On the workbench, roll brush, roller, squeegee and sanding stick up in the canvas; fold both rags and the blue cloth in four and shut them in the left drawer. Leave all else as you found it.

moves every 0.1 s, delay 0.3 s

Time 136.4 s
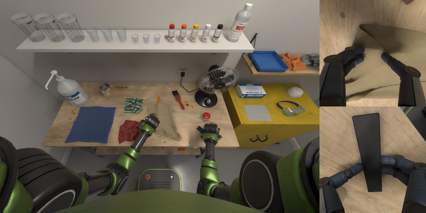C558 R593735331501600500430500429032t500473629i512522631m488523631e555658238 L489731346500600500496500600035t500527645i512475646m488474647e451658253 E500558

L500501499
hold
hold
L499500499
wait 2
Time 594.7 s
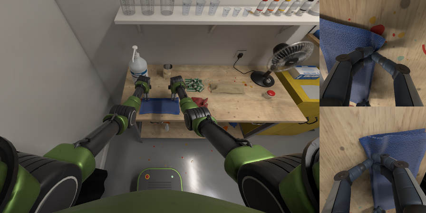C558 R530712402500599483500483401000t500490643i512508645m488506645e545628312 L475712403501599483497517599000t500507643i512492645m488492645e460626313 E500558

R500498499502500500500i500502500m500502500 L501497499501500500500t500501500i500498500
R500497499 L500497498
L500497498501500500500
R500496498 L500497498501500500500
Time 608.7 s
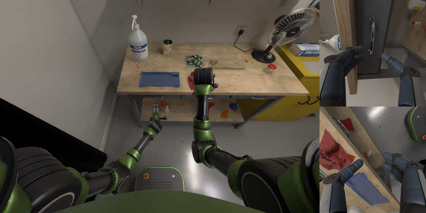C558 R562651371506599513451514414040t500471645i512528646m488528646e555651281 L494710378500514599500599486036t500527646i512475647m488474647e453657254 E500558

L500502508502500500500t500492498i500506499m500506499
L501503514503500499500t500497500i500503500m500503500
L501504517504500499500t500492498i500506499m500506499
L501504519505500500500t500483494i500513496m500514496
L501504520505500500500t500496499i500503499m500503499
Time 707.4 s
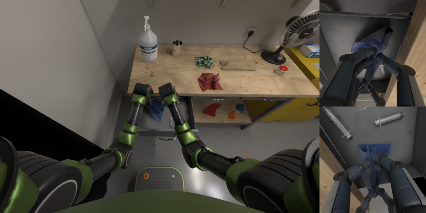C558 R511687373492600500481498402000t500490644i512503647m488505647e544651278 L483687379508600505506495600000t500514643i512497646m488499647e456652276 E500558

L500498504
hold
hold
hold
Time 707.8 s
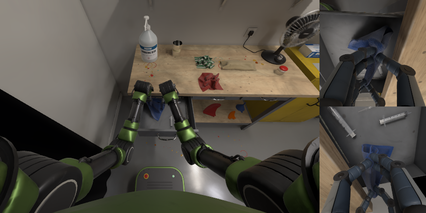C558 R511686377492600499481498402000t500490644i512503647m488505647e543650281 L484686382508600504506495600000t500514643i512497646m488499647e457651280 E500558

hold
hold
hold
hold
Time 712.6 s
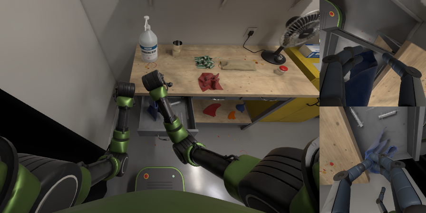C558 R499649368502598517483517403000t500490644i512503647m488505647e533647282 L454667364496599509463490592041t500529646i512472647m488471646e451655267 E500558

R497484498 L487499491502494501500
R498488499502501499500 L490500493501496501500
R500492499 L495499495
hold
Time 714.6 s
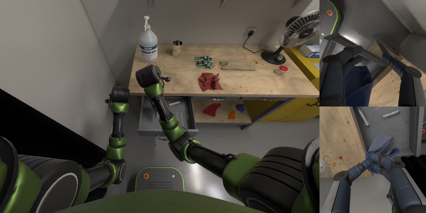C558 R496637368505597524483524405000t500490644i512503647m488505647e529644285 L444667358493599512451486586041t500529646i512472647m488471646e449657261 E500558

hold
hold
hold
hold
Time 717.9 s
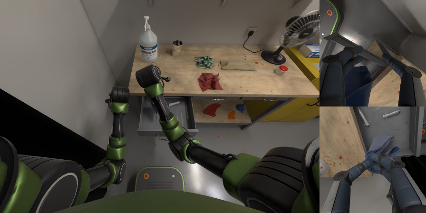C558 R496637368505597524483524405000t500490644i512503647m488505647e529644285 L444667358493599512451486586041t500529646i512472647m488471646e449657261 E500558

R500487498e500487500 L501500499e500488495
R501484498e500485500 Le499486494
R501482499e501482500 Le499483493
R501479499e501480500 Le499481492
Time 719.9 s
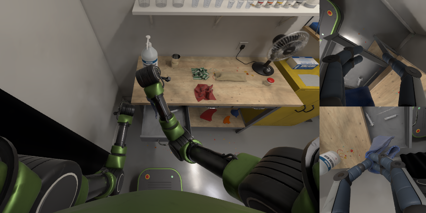C558 R496637368505597524483524405000t500490644i512503647m488505647e529645285 L444703358493599512451486586041t500529646i512472647m488471646e448659250 E500558

R501489498e500490500 Le500491501
R501492498e500493501
hold
R501497499
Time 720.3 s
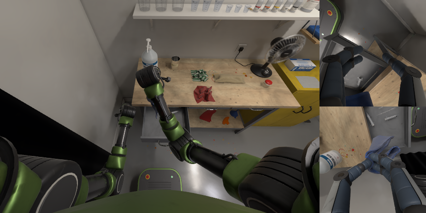C558 R496638368505597524483524405000t500490644i512503647m488505647e529645285 L444709358493599512451486586041t500529646i512472647m488471646e448658250 E500558

hold
hold
hold
R500499497 L501499498 B501500500
R500499496 L501499496 B502499500
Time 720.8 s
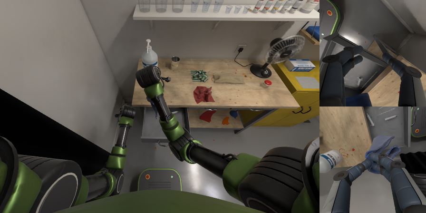C558 R496637368505597524483524405000t500490644i512503647m488505647e529644285 L444710358493599512451486586041t500529646i512472647m488471646e448658250 E500558

R500499495 L500499495 B504499500
R500499494 L500499494 B505499500
R499499492 L499499492 B506499500
R498499491 L498499490 B507498500
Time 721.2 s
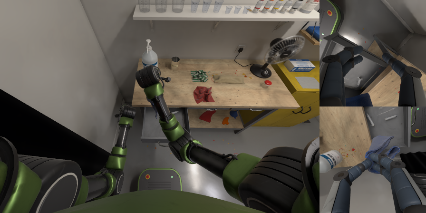C558 R496637368505597524483524405000t500490644i512503647m488505647e529644285 L444710358493599512451486586041t500529646i512472647m488471646e448658249 E500558

R498499489 L498499488 B508498500
R499499487 L498499488 B509498500
R498499486 L498499487 B510498500
R498499485 L497499485 B512497500
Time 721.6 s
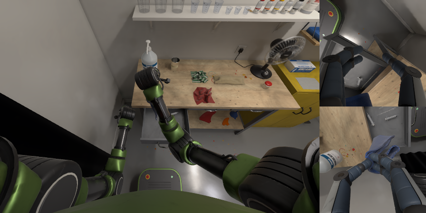C558 R495637365504597524483524405000t500490644i512503647m488505647e529645283 L443710355493599512451486586041t500529646i512472647m488471646e448658247 E500558

R497499484 L497499484 B513497500
R497499484 L497500483 B513497500
R497500482 L497499483 B513497500
R496500480 L496499481 B514496499
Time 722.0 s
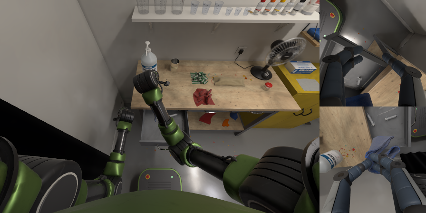C558 R494637361505597524483524405000t500490644i512503647m488505647e529646281 L442710351493599512451486586041t500529646i512472647m488471646e447658242 E500558

R496499479 L496499480 B515496499
R496498480500499500500 L496499480 B516496500
R497499480 L496499480 B516496500
R496500480 L495500480 B516496500
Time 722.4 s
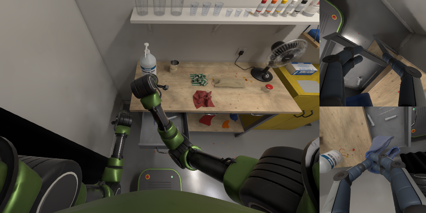C558 R493637355505597524483524405000t500490644i512503647m488505647e529647277 L441710344493599512451486586041t500529646i512472647m488471646e447658236 E500558

R496500479 L496499479 B516496500
R496499478 L496499478 B516496500
R496499478 L496499478 B516496500
R496499478 L496499479 B516496500
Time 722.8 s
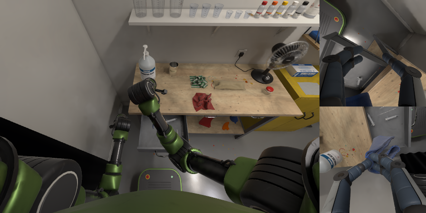C558 R491637348504597524483524404000t500490644i512503647m488505647e528648274 L439710338493599512451486586041t500529646i512472647m488471646e446657229 E500558

R496499479 L496499479 B516497500
R496499480 L496499480500499500500 B516497500
R496499480 L495500480 B516496500
R496499481 L495500481 B515496500
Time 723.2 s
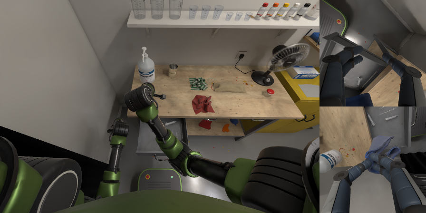C558 R489637341504597524483524404000t500490644i512503647m488505647e528650271 L437710331493599512451486586041t500529646i512472647m488471646e446656222 E500558

R497500481 L497499481 B514497500
R497499482 L497499482 B513497500
R497499482 L497499483 B512497500
R497499484 L497500484 B512497500
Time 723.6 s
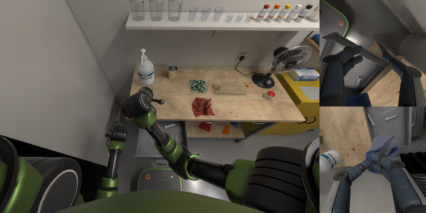C558 R488637335504597524483524404000t500490644i512503647m488505647e529650268 L436710325493599512450486586041t500529646i512472647m488471646e447654216 E500558

R498499485 L497499485 B511497499
R498499487 L497500487 B510497499
R498500488 L498499488 B508498500
R499499489 L499499489 B507499500
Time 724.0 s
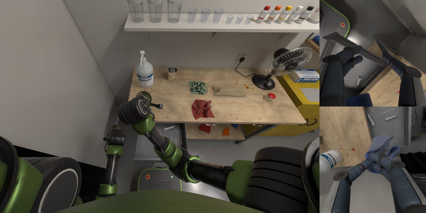C558 R486637329504597524484524404000t500490644i512503647m488505647e528651265 L434710319493599512450486586041t500529646i512472647m488471646e448652210 E500558

R499499490 L499499490 B506499500
R498499491 L499499492 B506499500
R499500493 L499500494 B504499500
R500500496 L500500496 B503499500
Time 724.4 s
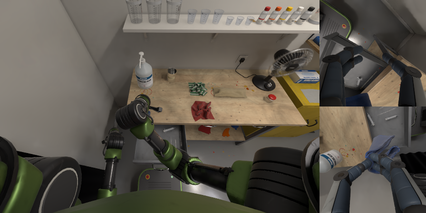C558 R485637325504597524483524404000t500490644i512503647m488505647e528652263 L433710314493599512450486586041t500529646i512472647m488471646e448650206 E500558

R501499497
R501499497 L501499497
hold
hold
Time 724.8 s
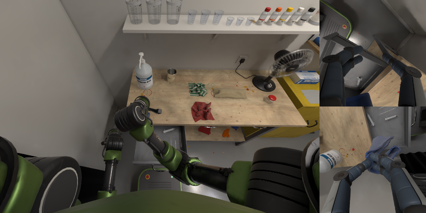C558 R485637323504597524483524404000t500490644i512503647m488505647e529652263 L433710313493599512450486586041t500529646i512472647m488471646e449649205 E500558

hold
hold
hold
hold
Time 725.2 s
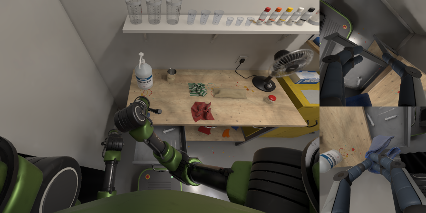C558 R485637323504597524483524404000t500490644i512503647m488505647e529652263 L433710313493599512450486586041t500529646i512472647m488471646e449649205 E500558

hold
R499500498501498500500
R496502497501495500500
R492505496502491500500
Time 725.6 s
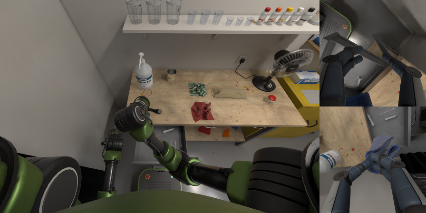C558 R485637323504597524483524404000t500490644i512503647m488505647e528652263 L433710313493599512450486586041t500529646i512472647m488471646e449649205 E500558

R490507495502489500500
R488509496502488501500
R488510496502487501500
R487511497502487501500
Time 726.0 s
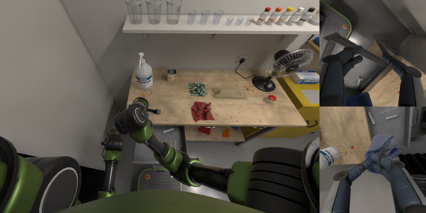C558 R483639323503597525490525404000t500490644i512503647m488504647e529652262 L433710313493599512450486586041t500529646i512472647m488471646e449649205 E500558

R487512497503487500500
R486513497502487500500
R486514498502487501500
R486516498502487501500
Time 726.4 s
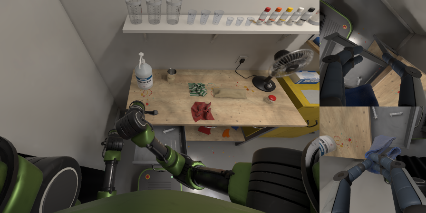C558 R478642322499596527503527404000t500490644i512503647m488504647e533654259 L433710313493599512450486586041t500529646i512472647m488471646e449649205 E500558

R486517499502487501500
R487516499501488501500
R489514499501489501500
R491511499501492500500
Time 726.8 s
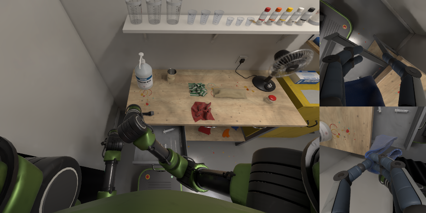C558 R472648322494595529520530407000t500490644i512503647m488504647e537655257 L433710313493599512450486586041t500529646i512472647m488471646e449649205 E500558

R494509499501494500500
R497505499
R499502499500498501500
hold
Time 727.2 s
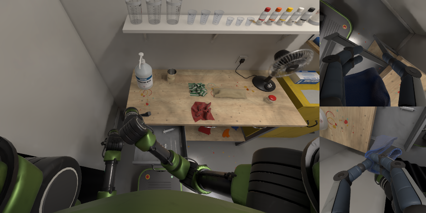C558 R468653322490595529531531410000t500490644i512503647m488504647e540656255 L433710313493599512450486586041t500529646i512472647m488471646e449649205 E500558

hold
hold
hold
hold
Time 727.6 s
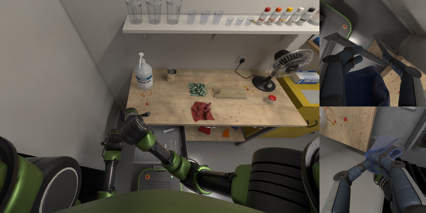C558 R467654321489595529533531411000t500490644i512503647m488504647e541656255 L433710313493599512450486586041t500529646i512472647m488471646e449649205 E500558

R502499499
hold
hold
hold
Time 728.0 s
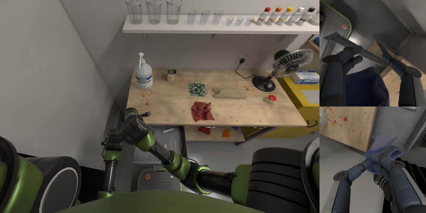C558 R467654321489595529533531411000t500490644i512503647m488504647e541656255 L433710313493599512450486586041t500529646i512472647m488471646e449649205 E500558

hold
hold
hold
hold
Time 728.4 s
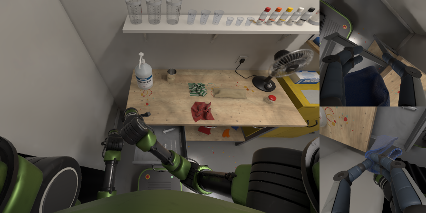C558 R468654321489595529533531411000t500490644i512503647m488504647e541656255 L433710313493599512450486586041t500529646i512472647m488471646e449649205 E500558

Re497503502 L501499499e500504499
Re494507503 Le500508499
Re492511504 Le500512499
R501498499e490513506 Le500515499
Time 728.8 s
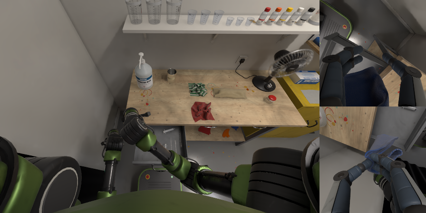C558 R468654321489595529533531411000t500490644i512503647m488504647e541656255 L433710313493599512450486586041t500529646i512472647m488471646e449649205 E500558

Re488515507 L500498499e500518500
Re486517508 Le500521500
Re484518509 Le500523501
Re483519509 Le500525501
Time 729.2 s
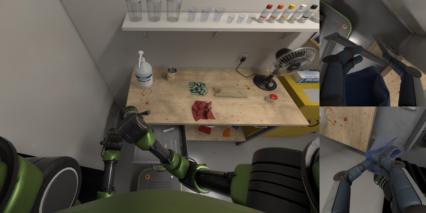C558 R468649321489595529533531411000t500490644i512503647m488504647e539655256 L433705313493599512450486586041t500529646i512472647m488471646e449648205 E500558

Re482519510 Le500526502
Re481519510 Le500527503
Re481518511 Le500528504
Re481517510 Le500527505
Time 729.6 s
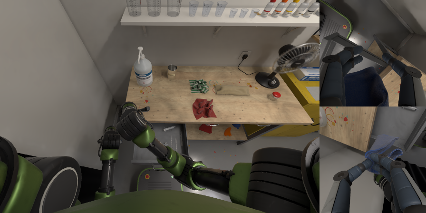C558 R468641321489595529533531411000t500490644i512503647m488504647e534653259 L433697313493599512450486586041t500529646i512472647m488471646e449648205 E500558

R501499499500500499500e482515510 Le500526505
Re483513509 L501500499e500524505
R501500499e486512508 Le500521505
Re489510506 Le500518505
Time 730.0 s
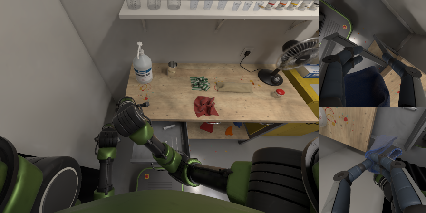C558 R468632321489595529533531411000t500490644i512503647m488504647e528651262 L433688313493599512450486586041t500529646i512472647m488471646e449648206 E500558

Re491508505 Le500514504
hold
L501500500
hold
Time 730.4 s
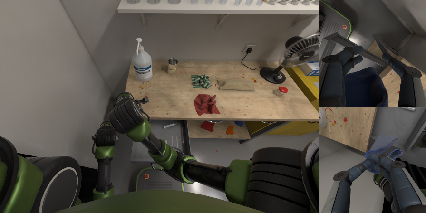C558 R468625321490595529533531411000t500490644i512503647m488504647e522648265 L433681313493599512450486586041t500529646i512472647m488471646e449650207 E500558

hold
hold
hold
hold
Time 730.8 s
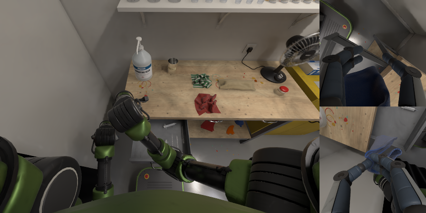C558 R468624322490595529533531411000t500490644i512503647m488504647e521648266 L433680313493599512450486586041t500529646i512472647m488471646e449650208 E500558

hold
hold
hold
hold
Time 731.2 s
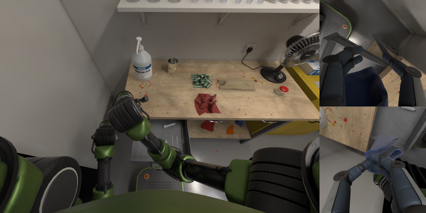C558 R468624322490595529533531411000t500490644i512503647m488504647e521648266 L433680313493599512450486586041t500529646i512472647m488471646e449650208 E500558

hold
hold
hold
hold
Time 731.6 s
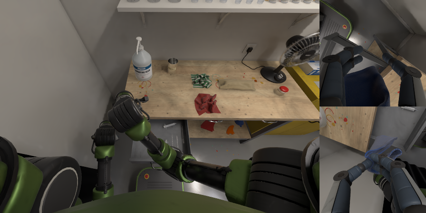C558 R468624322490595529533531411000t500490644i512503647m488504647e521648266 L433680313493599512450486586041t500529646i512472647m488471646e449650208 E500558

hold
hold
hold
hold
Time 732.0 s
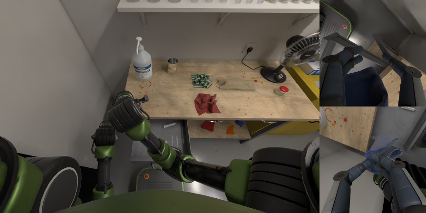C558 R468624322490595529533531411000t500490644i512503647m488504647e521648266 L433680313493599512450486586041t500529646i512472647m488471646e449650208 E500558

hold
hold
hold
hold
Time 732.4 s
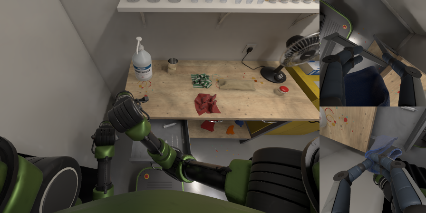C558 R468624322490595529533531411000t500490644i512503647m488504647e521648266 L433680313493599512450486586041t500529646i512472647m488471646e449650208 E500558

hold
hold
hold
hold
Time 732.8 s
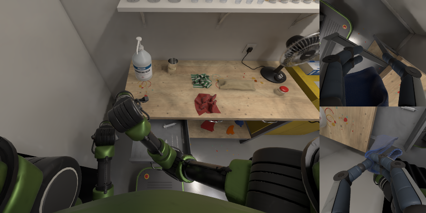C558 R468624322490595529533531411000t500490644i512503647m488504647e521648266 L433680313493599512450486586041t500529646i512472647m488471646e449650208 E500558

hold
hold
R502503502
R502507507500499501500
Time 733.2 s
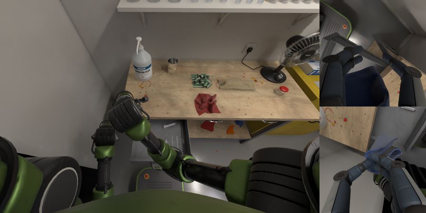C558 R468624322490595529533531411000t500490644i512503647m488504647e521648266 L433680313493599512450486586041t500529646i512472647m488471646e449650208 E500558

R503511514499498500500
R504513519
R504514522499498500500
R505514523
